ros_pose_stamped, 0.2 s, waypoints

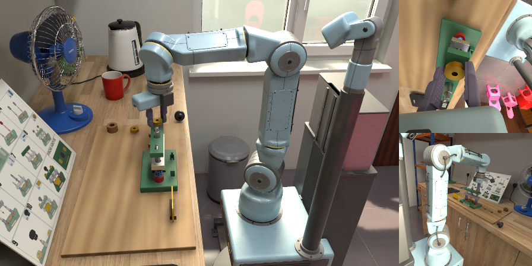R 387 27 155, 0 0 -100, -85 -52 0, 31. Base. Camera 358 889 664, -8 -84 -54, -100 8 1
pose: {position: {x: 0.3874, y: 0.0271, z: 0.1550}, orientation: {x: 0.871, y: -0.490, z: 0.001, w: 0.000}}
gripper: {position: 0.0309}
base: {forward: 0.0000, left: 0.0000, turn_left: 0.000}

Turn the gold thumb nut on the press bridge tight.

pose: {position: {x: 0.3853, y: 0.0321, z: 0.1550}, orientation: {x: 0.775, y: -0.632, z: 0.001, w: 0.000}}
gripper: {position: 0.0224}
base: {forward: 0.0000, left: 0.0001, turn_left: 0.000}
